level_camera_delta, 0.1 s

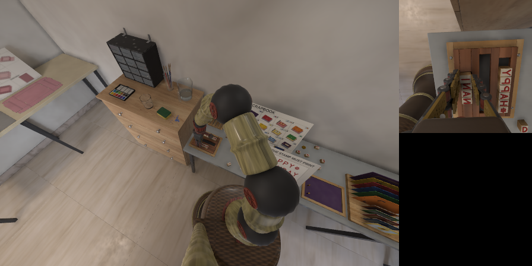R 5 908 446, 0 100 -1, 43 1 90, 25. Base. Camera 959, 0 86 50, 100 0 0

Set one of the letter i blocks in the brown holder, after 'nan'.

R500505500500500500495
